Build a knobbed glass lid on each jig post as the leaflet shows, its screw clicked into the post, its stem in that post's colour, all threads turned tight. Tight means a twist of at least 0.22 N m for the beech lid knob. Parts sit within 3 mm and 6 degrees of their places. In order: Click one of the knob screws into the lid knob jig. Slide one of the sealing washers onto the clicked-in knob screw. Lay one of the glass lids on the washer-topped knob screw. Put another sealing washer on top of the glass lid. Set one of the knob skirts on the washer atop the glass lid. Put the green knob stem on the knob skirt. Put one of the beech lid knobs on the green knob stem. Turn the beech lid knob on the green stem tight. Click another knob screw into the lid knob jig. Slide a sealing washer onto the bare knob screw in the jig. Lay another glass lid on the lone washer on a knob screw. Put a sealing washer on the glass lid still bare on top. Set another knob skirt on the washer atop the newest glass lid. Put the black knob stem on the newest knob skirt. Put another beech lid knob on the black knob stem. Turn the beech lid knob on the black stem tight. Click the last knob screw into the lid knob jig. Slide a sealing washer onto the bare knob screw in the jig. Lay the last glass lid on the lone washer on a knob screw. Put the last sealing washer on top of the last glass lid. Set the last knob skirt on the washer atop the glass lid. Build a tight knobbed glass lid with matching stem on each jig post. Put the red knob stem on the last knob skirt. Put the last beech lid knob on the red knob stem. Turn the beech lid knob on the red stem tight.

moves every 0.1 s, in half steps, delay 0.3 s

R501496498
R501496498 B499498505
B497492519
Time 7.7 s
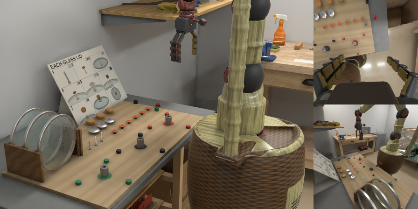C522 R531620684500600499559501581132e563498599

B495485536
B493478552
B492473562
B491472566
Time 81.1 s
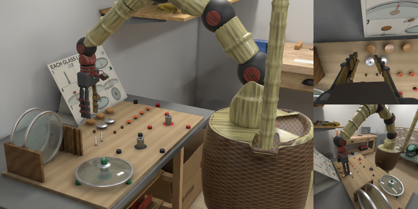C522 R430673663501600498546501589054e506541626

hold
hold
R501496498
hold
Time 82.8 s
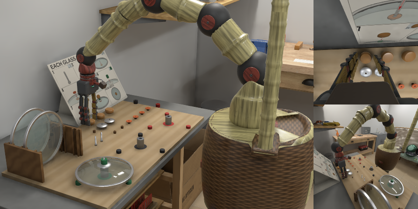C522 R429684667501600499546500589055e502548629

R503496499500500500479
hold
hold
hold
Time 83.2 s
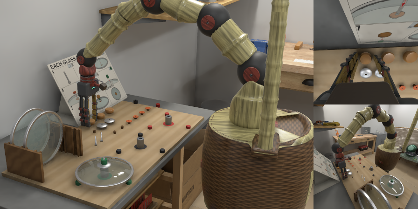C522 R429685667501600499546500589055e502549629

R503498499
hold
hold
hold
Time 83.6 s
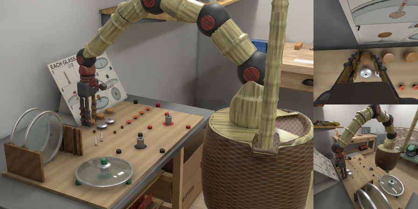C522 R429685667501600499546500589041e502549629

R503498499500500500492
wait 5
R503480497
R504462489500496500500
R508446467500484500500
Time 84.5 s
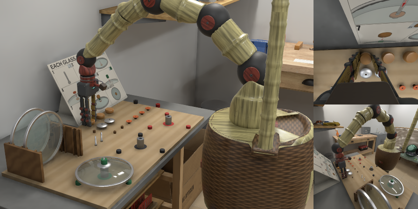C522 R429685667501600499546500589040e502549629

R517444442500472500500
R524446419500462500500
R526450407500456500500
R526458401498452499500
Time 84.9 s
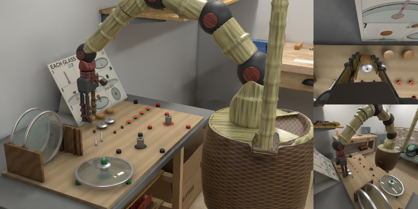C522 R430676660501600500536500593040e505541624

R526464401499452497500
R526466401499450497500
R527468399498450499500
R529472400498450499500
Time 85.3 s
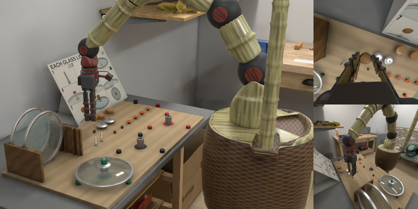C522 R435669643500600500508500600040e510532616

R529474400498450499500
R527476399498450499500
R528478397498450499500
R529480398498448499500
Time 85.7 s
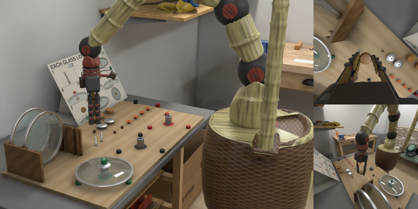C522 R441663622501600501472500596040e516523604

R529482398498448499500
R528486397498450499500
R528488397498450499500
R528492397498448499500
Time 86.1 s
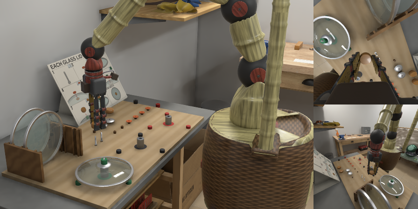C522 R446659600501600501439500579040e522517593

R529496398498448499500
R527504403498452499500
R526510414496458499500
R521522433496466499500
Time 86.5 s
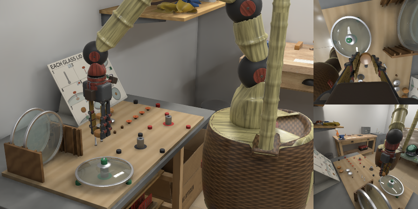C522 R452658578501600501414500552040e526514583

R513528454497476501500
R506530477497488501500
R503522493
R502510501
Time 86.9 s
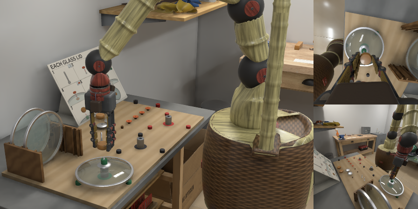C522 R457662560501600501403501524040e526515574

hold
hold
hold
hold
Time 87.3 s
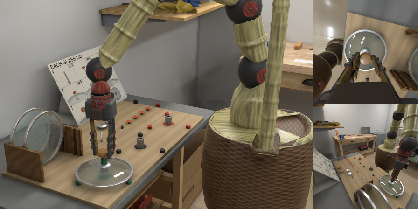C522 R457666559501600500403501522040e525517573

hold
hold
R503496503
hold
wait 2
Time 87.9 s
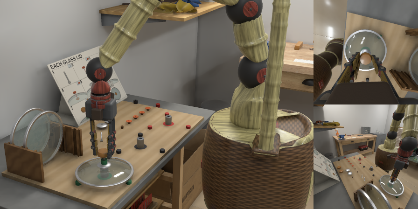C522 R457666559501600500403501522040e525517573

R502502501
R504506501
R504506501
R504504501
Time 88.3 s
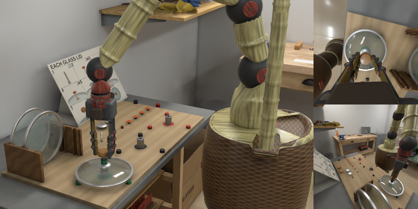C522 R457666559501600500403501522040e525516573

hold
hold
R502500501500544500500
R502500501500590500500
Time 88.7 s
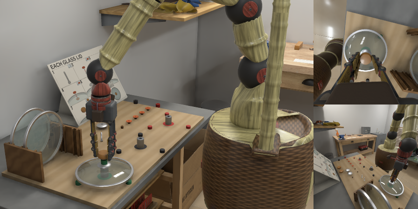C522 R457667559501600500403501522040e524517573

R504500501500612500500
R504500501500614500500
R504500501500614500500
R502500501500614500500
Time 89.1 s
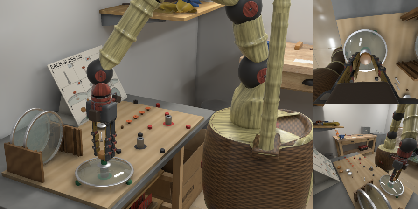C522 R457667559501600500419500559040e524517573

R502500501500614500500
R502500501500614500500
R502500501499614502500
R502500501499614502500
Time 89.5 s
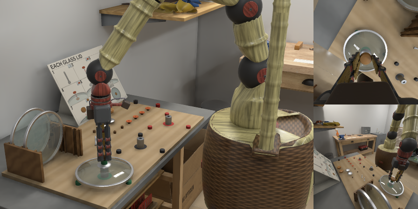C522 R457667559501600500488500599040e524518573

R502500501499614502500
R502500501499614502500
R502500501499614502500
R502500501499614502500
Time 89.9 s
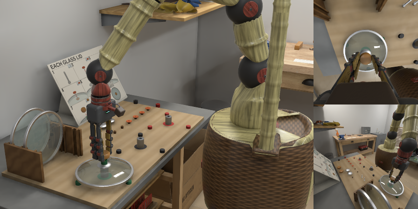C522 R457667559501600500564499576040e524518573

R501500503500614500500
R501500503500614500500
R501500503501614503500
R502500501501614503500
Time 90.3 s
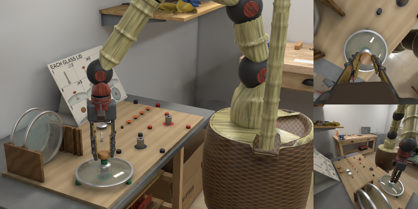C522 R457667559501600500600499505040e524518573

R501500503502614501500
R501498503502606501500
R501496503502568501500
R501494503501528503500
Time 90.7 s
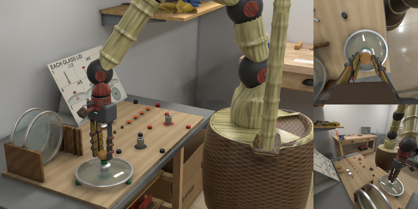C522 R457667559501600500572499431040e524518573

hold
hold
hold
R501494503500500500510
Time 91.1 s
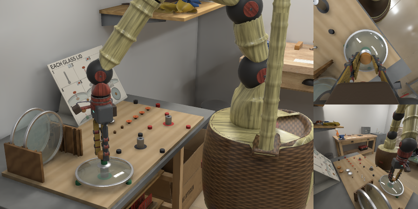C522 R457667559501600500538499408040e524518573

R501494503500500500509
hold
hold
hold
hold
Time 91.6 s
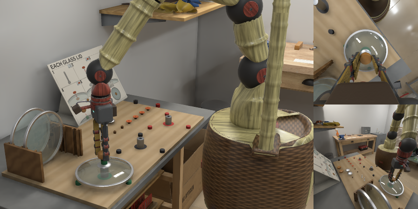C522 R457667559501600499539499408040e524518573

hold
hold
R502496501500454500500
R502496501500408500500
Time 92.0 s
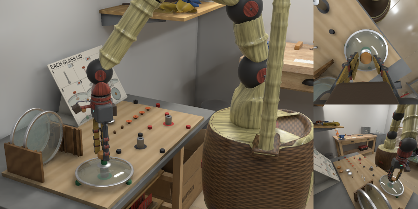C522 R457667559501600500538499408049e524517573

R504496501500386500500
R504496501500384500500
R502496501500384500500
R501496503500386500500
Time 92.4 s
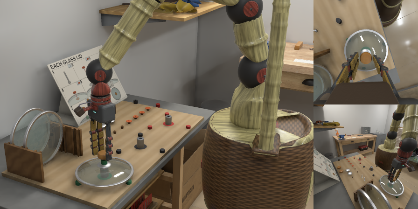C522 R457667559501600500573499432049e524518573

R501496503500386500500
R503496503498386499500
R504496501498384499500
R502496501500384500500
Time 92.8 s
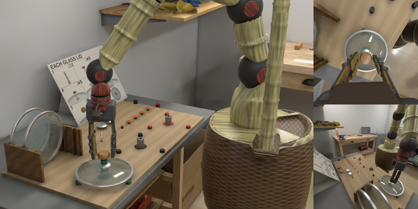C522 R457667559501600501600499509049e524518573

R502496501500386500500
R502498501500386500500
R502498501500386500500
R502496501500384500500
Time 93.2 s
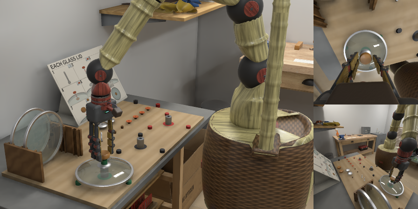C522 R457667559501600500560499580049e525518573

R502496501500384500500
R504496501500386500500
R504496501500386500500
R501496503500384500500
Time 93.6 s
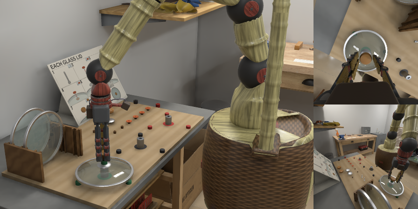C522 R457667559501600500481500598049e524518573

R501498503500384500500
R502498501500386500500
R504496501500386500500
R504496501500386500500
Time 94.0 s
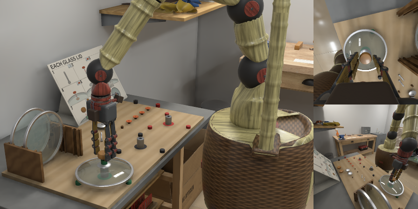C522 R457667559501600500414500551049e525518573

R504496501500384500500
R502496501500384500500
R502496501500386500500
R502498501500386500500
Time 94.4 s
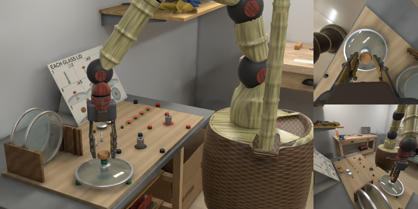C522 R457667559501600500404501471049e525518573

R504498501500386500500
R504496501500392500485
R504498501500432500500
R502500501500474500500
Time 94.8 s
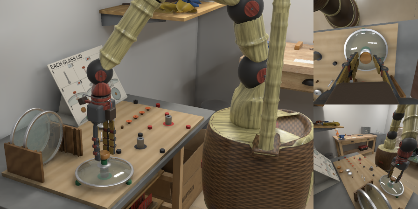C522 R457667559500600500458501409049e525518573

hold
R502498501
R504498501500508500500
R504498501498522499500
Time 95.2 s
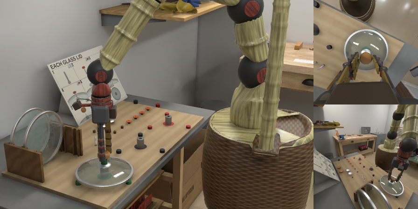C522 R457667559500600500498500400042e525518573

R504500501498558499494
R504500501500592500500
R504498501500610500500
R504498501500614500500
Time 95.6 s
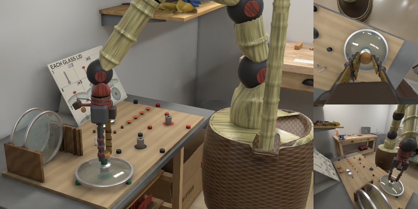C522 R457667559501600500486500401040e524518573

R504498501500614500500
R504498501500614500500
R504498501499614502500
R502498501499614502500
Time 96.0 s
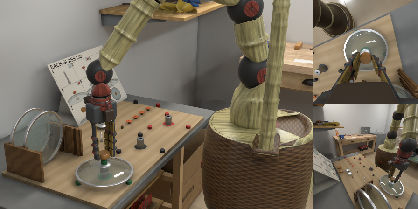C522 R457667559501600500420501440040e524518573

R502498501500614500500
R502498501500614500500
R502498501500614500500
R502498501501614503500
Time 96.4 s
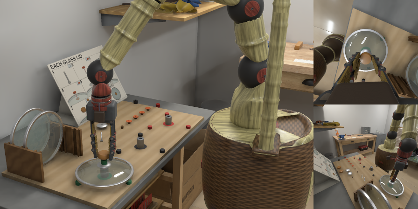C522 R457667559501600500402501518040e525518573

R502498501502614501500
R502498501500614500500
R502498501499614502500
R502498501501614503500
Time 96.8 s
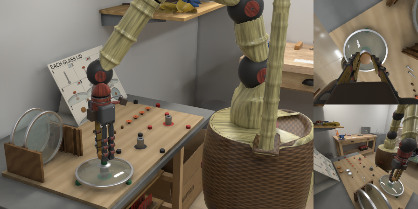C522 R457667559501600500447500585040e524518573

R502498501502614501500
R501498503500614500500
R501498503500614500500
R501498503500614500500
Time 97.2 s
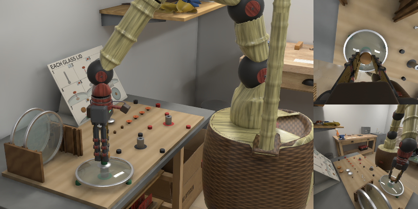C522 R457668559501600500527500596040e525518573

R502498501502612501500
R502498501502612501500
R504498501500614500500
R503498503500614500500
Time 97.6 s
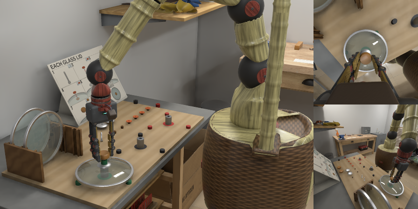C522 R457668559501600500589499545040e524518573

R503498503500614500500
R504498501500614500500
R504498501500614500500
R504498501500606500510
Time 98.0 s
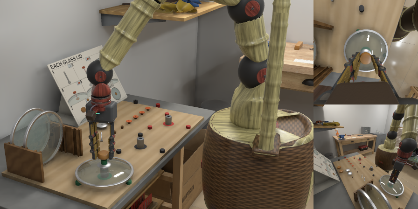C522 R457668559501600500594499465040e525518573

R504496501500568500509
R504496501500526500500
hold
R502496501500500500500
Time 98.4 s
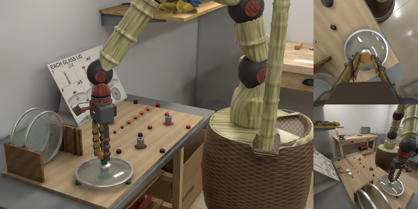C522 R457668559501600500543500410040e525518573

hold
hold
hold
R501496503500456500500
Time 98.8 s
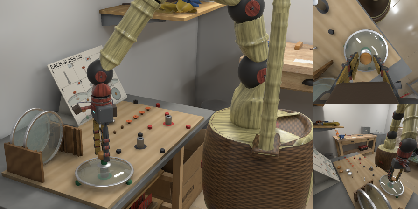C522 R457668559501600500538500408049e525518573

R501496503500412500500
R504496501500394500500
R504496501500394500500
R504496501500392500500
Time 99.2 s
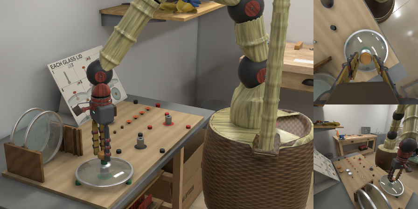C522 R457668559501600500557500418049e525518573

R502496501500392500500
R502498501498392499500
R502498501498392499500
R503496503500394500500
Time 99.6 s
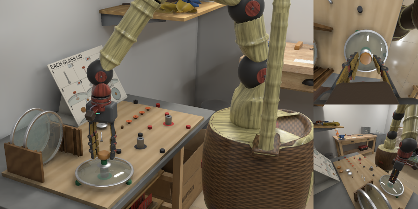C522 R457668559501600501598499481049e525518573

R504496501500394500500
R504496501500392500500
R502498501500392500500
R502496501500392500500
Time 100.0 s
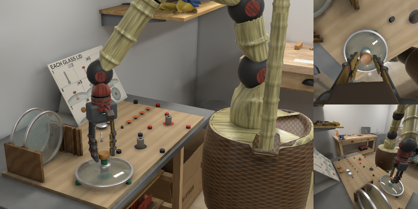C522 R457668559501600500577499564049e525518573

R502496501500392500500
R501496503500394500500
R503498503500394500500
R504498501500392500500
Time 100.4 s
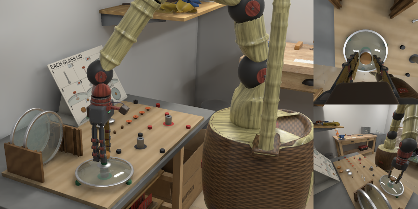C522 R457668559501600500519500598049e525518573

R502496501500392500500
R502496501500392500500
R502496501500394500500
R504496501500394500500
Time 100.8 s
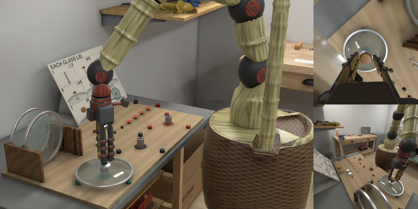C522 R457668559501600500444500583049e525518573

R502496501500392500500
R502496501500392500500
R502498501500392500500
R504496501500392500500
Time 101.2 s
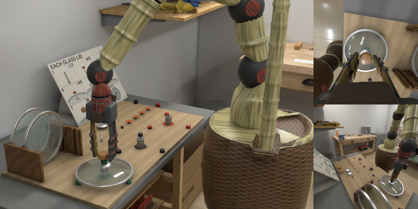C522 R457668559501600500402501520049e525518573

R504496501500394500500
R502496501500394500500
R502498501500392500500
R502496501500392500500
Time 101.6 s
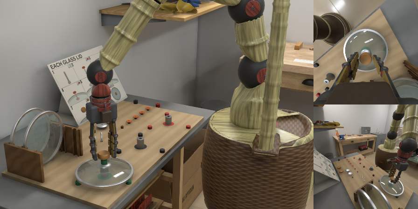C522 R457668559501600500417501444049e525519573

R504496501498400499500
R504496501498436499500
R503496503500476500500
hold
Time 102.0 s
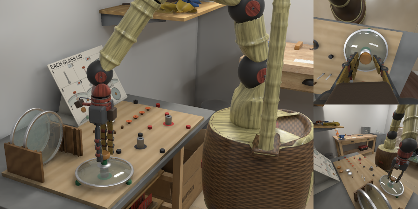C522 R457668559501600500480501402049e525519573

R502496501500500500486
hold
R502498501
hold
hold
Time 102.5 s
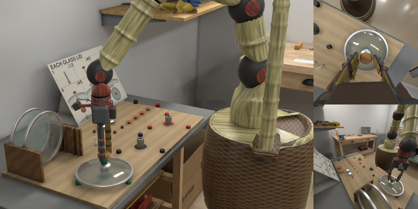C522 R457668559501600500499500400049e525519573

hold
hold
R504496501500500500493
R504496501500500500504
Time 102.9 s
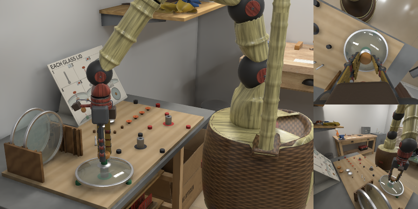C522 R457668559501600500499500400040e525519573

hold
R504496501500502500500
R503498503500508500500
R503498503500522500500
R504498501500558500500
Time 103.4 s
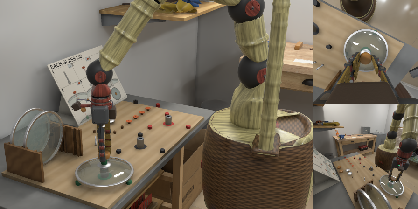C522 R457668559501600500499500400040e525519573

R504498501500592500500
R504498501500610500500
R504498501500614500500
R504498501500614500500
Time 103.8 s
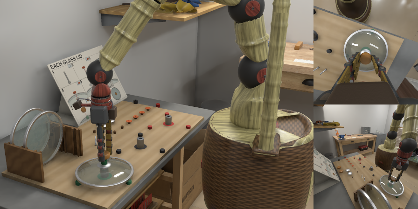C522 R457668559501600500479500402040e525519573

R504498501500612500500
R504498501500614500500
R502498501500614500500
R502498501500614500500
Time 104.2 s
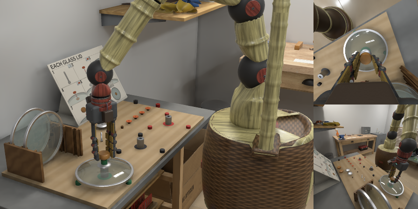C522 R457668559501600500415500448040e525519573

R502498501500614500500
R502498501500614500500
R502498501500614500500
R502498501500614500500
